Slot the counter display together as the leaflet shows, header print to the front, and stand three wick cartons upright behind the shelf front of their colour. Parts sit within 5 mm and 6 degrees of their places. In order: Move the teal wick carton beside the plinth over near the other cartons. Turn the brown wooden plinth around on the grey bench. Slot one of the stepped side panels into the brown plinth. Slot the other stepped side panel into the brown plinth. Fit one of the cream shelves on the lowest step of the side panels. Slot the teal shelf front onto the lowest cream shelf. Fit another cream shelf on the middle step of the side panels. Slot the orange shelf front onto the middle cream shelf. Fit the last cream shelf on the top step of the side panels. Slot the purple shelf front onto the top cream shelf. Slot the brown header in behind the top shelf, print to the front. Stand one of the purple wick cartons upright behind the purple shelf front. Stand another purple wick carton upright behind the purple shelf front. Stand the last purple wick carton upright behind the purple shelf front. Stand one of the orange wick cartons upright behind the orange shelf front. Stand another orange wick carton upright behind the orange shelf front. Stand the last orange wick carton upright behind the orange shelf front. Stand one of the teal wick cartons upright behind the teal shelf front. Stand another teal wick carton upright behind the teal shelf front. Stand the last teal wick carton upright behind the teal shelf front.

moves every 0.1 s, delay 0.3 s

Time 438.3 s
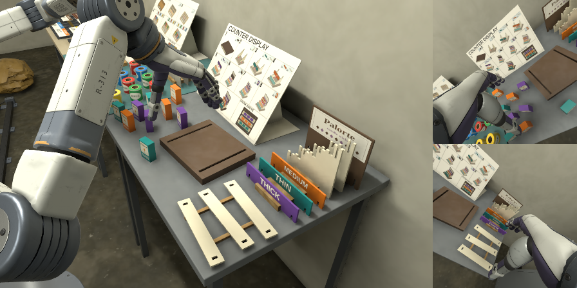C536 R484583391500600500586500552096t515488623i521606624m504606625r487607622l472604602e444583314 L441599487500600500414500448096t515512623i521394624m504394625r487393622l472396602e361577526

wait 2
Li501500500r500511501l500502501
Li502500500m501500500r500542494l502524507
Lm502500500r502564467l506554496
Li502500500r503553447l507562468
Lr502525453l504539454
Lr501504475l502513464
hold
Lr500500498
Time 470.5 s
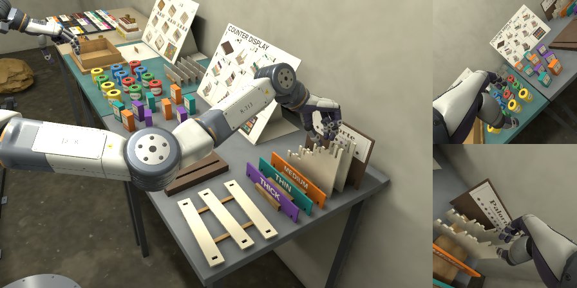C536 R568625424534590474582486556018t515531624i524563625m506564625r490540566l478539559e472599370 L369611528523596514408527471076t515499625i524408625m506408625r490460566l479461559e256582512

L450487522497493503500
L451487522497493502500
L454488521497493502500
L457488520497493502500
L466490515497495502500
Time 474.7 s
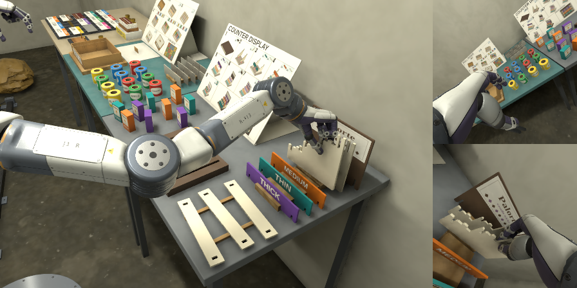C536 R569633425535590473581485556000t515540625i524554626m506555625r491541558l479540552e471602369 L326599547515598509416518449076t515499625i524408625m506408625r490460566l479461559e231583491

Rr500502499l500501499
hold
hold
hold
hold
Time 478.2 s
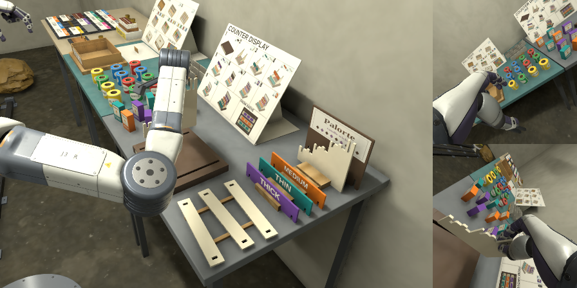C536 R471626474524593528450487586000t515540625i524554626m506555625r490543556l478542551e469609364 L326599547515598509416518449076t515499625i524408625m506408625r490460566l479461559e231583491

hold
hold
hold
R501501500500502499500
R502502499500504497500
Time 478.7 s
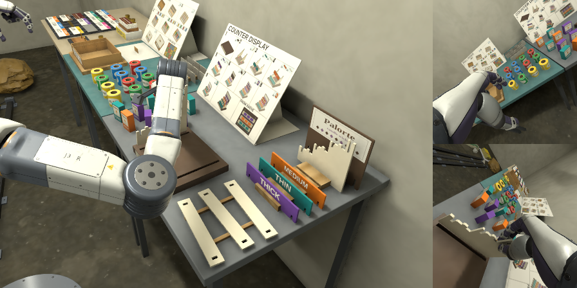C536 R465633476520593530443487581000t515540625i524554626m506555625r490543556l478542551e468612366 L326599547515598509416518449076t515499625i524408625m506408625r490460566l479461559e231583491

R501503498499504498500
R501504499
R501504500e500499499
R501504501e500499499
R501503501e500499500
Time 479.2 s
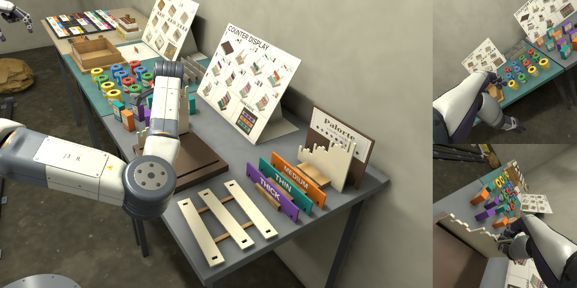C536 R466634476524593528446488583000t515540625i524554626m506555625r490543556l478542551e468612365 L326599547515598509416518449076t515499625i524408625m506408625r490460566l479461559e231583491

R501503501e500500501
R501502501
Rt502515494
hold
hold
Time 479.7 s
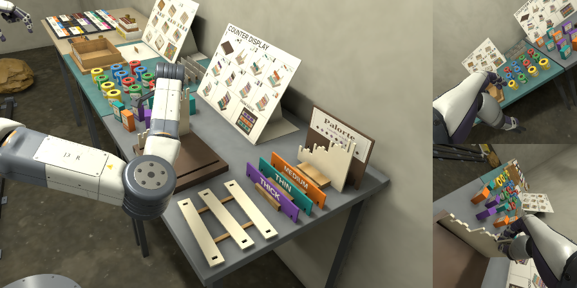C536 R466636476523593528446489583000t515540625i524554626m506555625r490543556l478542551e468612365 L326599547515598509416518449076t515499625i524408625m506408625r490460566l479461559e231583491

R501500501
R502501502500499499500
R502503501
R500504500
R499505499501500499500
R497505498502500498500
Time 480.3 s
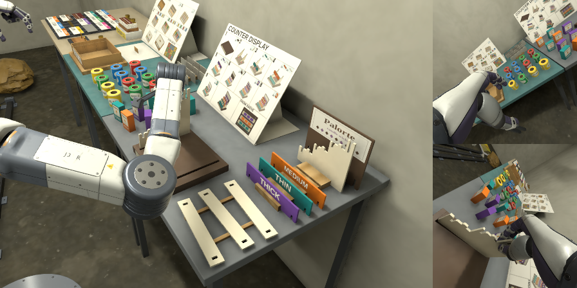C536 R467636477524593528445489583000t515540624i524554626m506555625r490543556l478542551e468612366 L326599547515598509416518449076t515499625i524408625m506408625r490460566l479461559e231583491

R497506497502500497500
R496506498502500497500
R497505499
R498504499
hold
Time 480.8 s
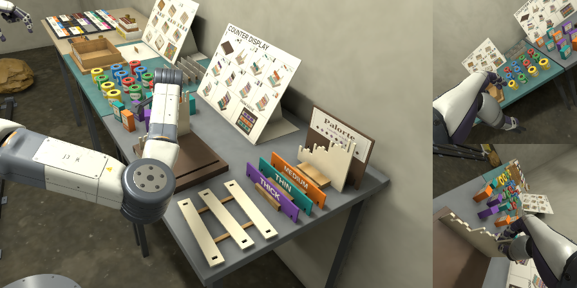C536 R466639476527591530445489583000t515540624i524554626m506555625r490543556l478542551e468613364 L326599547515598509416518449076t515499625i524408625m506408625r490460566l479461559e231583491

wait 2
Rt501507498i499496499m500496498
Rt499500500i500499500m500499500
Rt500498500i500502500m500502500
Rt500496500i500505500m500505500
Rt500494500i501511501m500508500r500499502l500499501
Rt501494500i500507500m500506500r500497503l501497503
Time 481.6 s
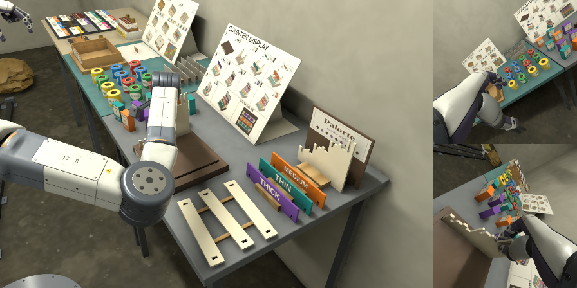C536 R465640476528591531445489583002t514538625i524555626m506555625r490543556l478542551e468613362 L326599547515598509416518449076t515499625i524408625m506408625r490460566l479461559e231583491

R500500500i500503499m500502500r500498506l500499504
Rt501499500r500499504l500499503
Rr500500503l501499506
Rr500500502
R500497500r500500502
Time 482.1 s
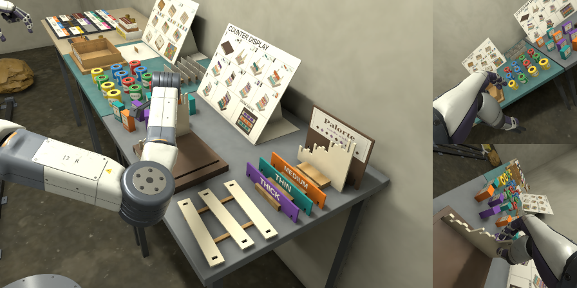C536 R465640476528591531445489583016t515531625i524563626m506562625r490540560l478540554e468613362 L326599547515598509416518449076t515499625i524408625m506408625r490460566l479461559e231583491

R500491500r500500502
R500481500r500500502
R501471499500501499500r500500502
R506464495500503499500r500500502
R512459488501507499500
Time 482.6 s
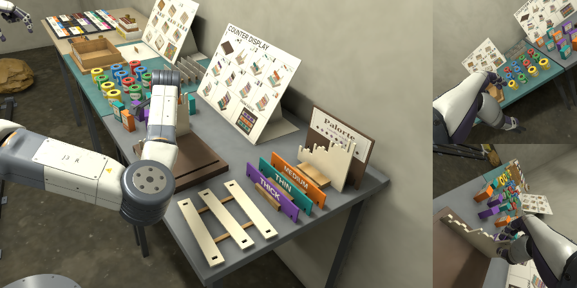C536 R465638476528591531445489583015t515532625i524562625m506562625r490540564l479539559e468613363 L326599547515598509416518449076t515499625i524408625m506408625r490460566l479461559e231583491

R520459481501511499500
R526461477501514498500
R533467476501516498500t500498499i500501500m500502500
R539476476501517497500
R545486477502519497500t500499500m500501500
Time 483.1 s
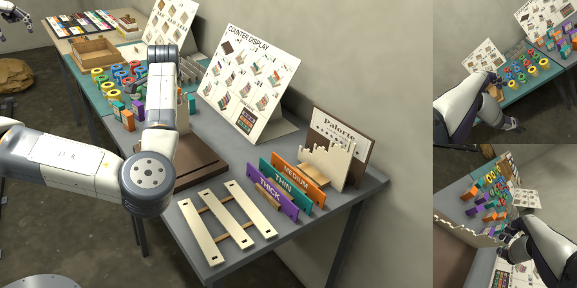C536 R472619470533590529454489588015t515532625i524562625m506562625r490540566l479539559e470606361 L326599547515598509416518449076t515499625i524408625m506408625r490460566l479461559e231583491

R549495478502519497500
R551501479502519497500
R552502480501519497500
R551502480501519497500
R550502481502518497500e499495493
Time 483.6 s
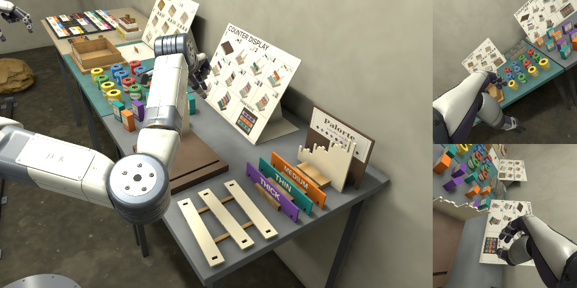C536 R493610458544588519483487598018t515530625i524563625m506563625r490540566l479539559e469600351 L326599547515598509416518449076t515499625i524408625m506408625r490460566l479461559e231583491

R551503480502518496500
R551502480502519496500
R551502481501519497500
R552503481501519497500
R552504482501519497500
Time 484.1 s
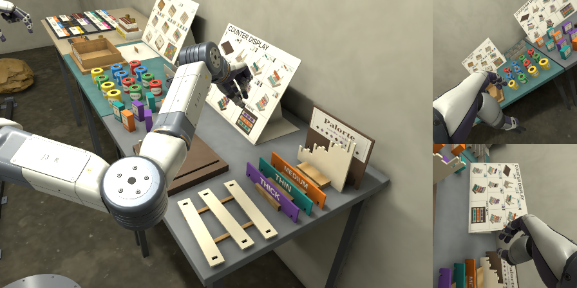C536 R520611448553585506514484598018t515531625i524563625m506563625r490540566l479539559e469598347 L326599547515598509416518449076t515499625i524408625m506408625r490460566l479461559e231583491

R552505483502519496500
R552507485502519496500
R552509487502519496500
R553510488502519497500
R554512489501519497500
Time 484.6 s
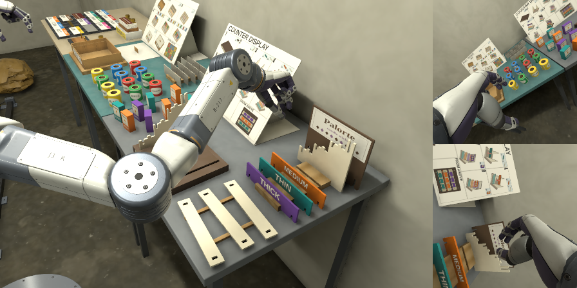C536 R546613438556582490545480587018t515531625i524563625m506563625r490540566l479539559e470600352 L326599547515598509416518449076t515499625i524408625m506408625r490460566l479461559e231583491

R549514491501518497500
R541518493501515496500
R529520495501510497500
R514519498500505498500
R504513500
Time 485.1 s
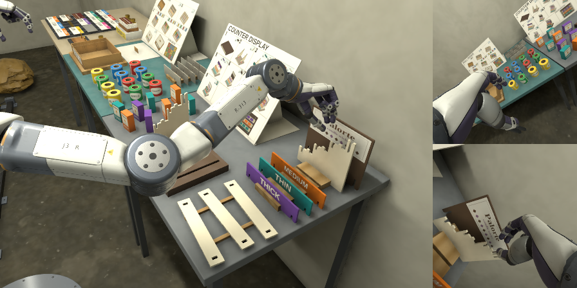C536 R572619431553581475569476568018t515531625i524563625m506563625r490540566l479539559e471602369 L326599547515598509416518449076t515499625i524408625m506408625r490460566l479461559e231583491

R499507501
hold
hold
hold
R501504501
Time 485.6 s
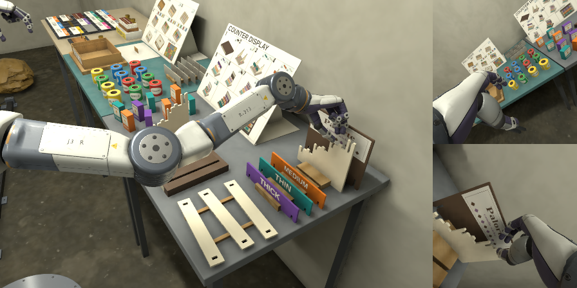C536 R577626430553580471573474563018t515531625i524563625m506563625r490540566l479539559e471603377 L326599547515598509416518449076t515499625i524408625m506408625r490460566l479461559e231583491

R501509501
R500518502
R500524501
R500527501e498507500
R500525500
R500520500
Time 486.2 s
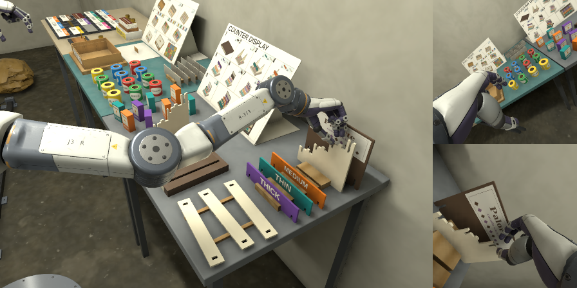C536 R577629431553579471573474563018t515531625i524563625m506563625r490540566l479539559e470604377 L326599547515598509416518449076t515499625i524408625m506408625r490460566l479461559e231583491

R500514500t500506500i500496500m500495500
R501507499
R501502498t500506500i500496500m500495500
Rt500505500i500495500m500495500
Rt500505500m500495500
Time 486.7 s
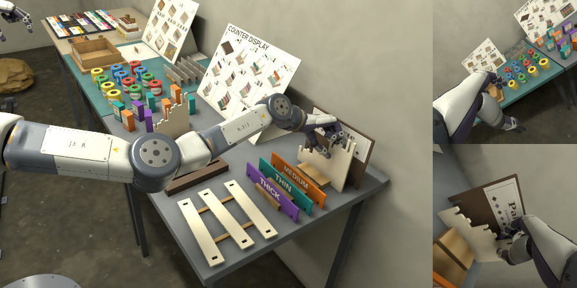C536 R577640431553579471573474563016t515531625i524563625m506562625r490540566l479539559e470608378 L326599547515598509416518449076t515499625i524408625m506408625r490460566l479461559e231583491

Rt500505500i500495500m500495500
Rt500500499i500495500m500500499
Rt500506498i499498499m500498498
Rt501512496i498497498m500495497r500500498l500501499
Rt501518494i498496497m499493497r500500497l500500497
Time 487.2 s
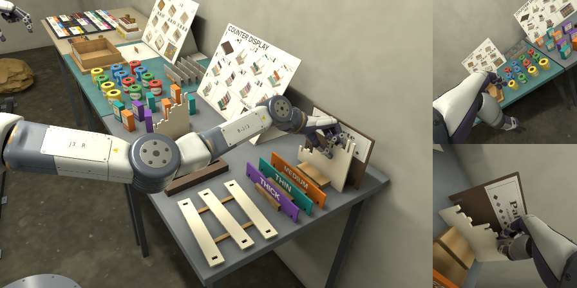C536 R578641430553579471573474563003t515538625i524556626m506556626r490540566l479539559e470608378 L326599547515598509416518449076t515499625i524408625m506408625r490460566l479461559e231583491

R500499500i499494497l501500497
R500496500i499493498m499492497r500500497l501500497
R500493500r500500497l501501497
R500487500
R500483500r500500497l500500498
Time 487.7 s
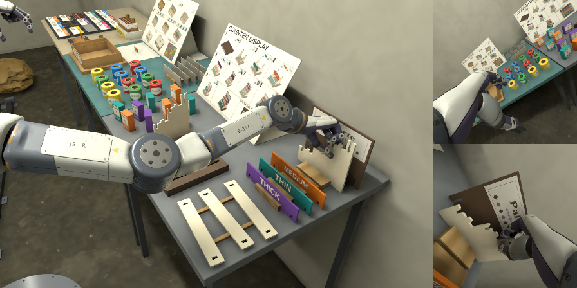C536 R578641430553580471573474563001t515540624i524556625m506556625r490540563l479539557e470608378 L326599547515598509416518449076t515499625i524408625m506408625r490460566l479461559e231583491

R500484500l500500498
R500489500r500501497l500500498
R500494500
hold
Rr499501498l500501499
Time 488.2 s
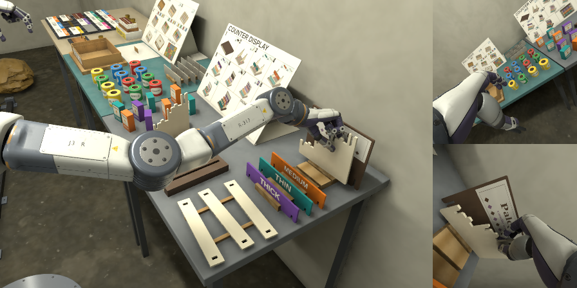C536 R578635430553579471573474563000t515540625i524555625m506555625r490540559l479540554e470606377 L326599547515598509416518449076t515499625i524408625m506408625r490460566l479461559e231583491

R500500500
hold
R497499500500499500500
R491496501500496500500r500502499l500501499
R480491501500492501500
R467486501499488501500
